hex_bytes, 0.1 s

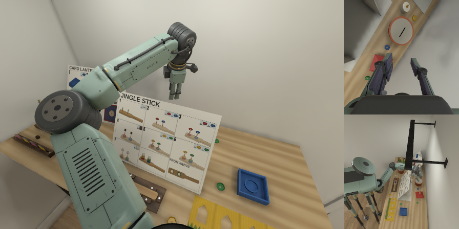R 3 306 554, -10 93 35, -21 -36 91, 46. Base. Camera 544, 0 62 78, 100 0 0

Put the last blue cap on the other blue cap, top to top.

7D97BE91D8D782F81E9E7800800800
